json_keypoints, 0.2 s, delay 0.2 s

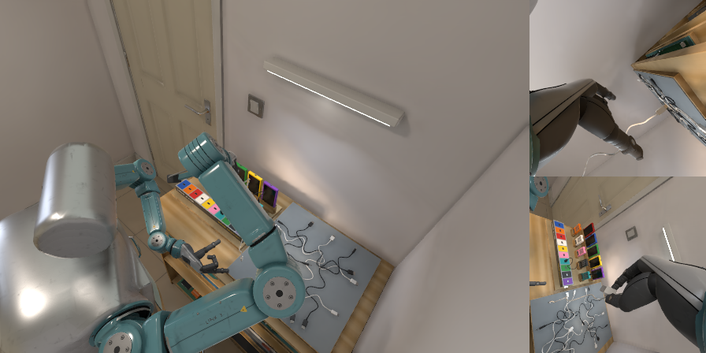R 412 -57 1297, 22 -20 -95, 68 73 0, 2, tips 18 35 124, 18 59 125, 7 45 63. L 377 -41 930, 95 -31 -3, 31 95 0, 72, tips 16 13 123, 15 -106 124, 6 -44 74. Base. Camera 128 -465 1843, 49 50 -71, 78 -62 9
{"right": {"points": [385.5, -32.6, 1411.8, 404.3, -65.1, 1297.2, 419.5, -48.8, 1297.3], "thumb": [17.9, 34.8, 124.3], "index": [18.3, 59.3, 125.2], "middle": [6.5, 44.9, 62.9]}, "left": {"points": [263.5, -3.2, 933.9, 391.8, 3.1, 930.0, 362.9, -84.7, 929.8], "thumb": [15.7, 12.6, 122.9], "index": [15.4, -106.0, 123.6], "middle": [6.4, -43.6, 74.2]}, "base": [0.0, 0.0, 0.000]}

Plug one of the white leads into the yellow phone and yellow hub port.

{"right": {"points": [385.5, -32.6, 1411.8, 405.1, -64.3, 1297.3, 418.7, -49.6, 1297.4], "thumb": [20.6, 59.9, 114.2], "index": [20.1, 34.9, 113.9], "middle": [6.5, 44.9, 62.8]}, "left": {"points": [263.7, -3.4, 934.2, 392.0, 2.8, 930.3, 363.1, -84.8, 930.2], "thumb": [15.5, 12.1, 123.3], "index": [14.7, -105.5, 124.2], "middle": [6.4, -43.7, 73.7]}}
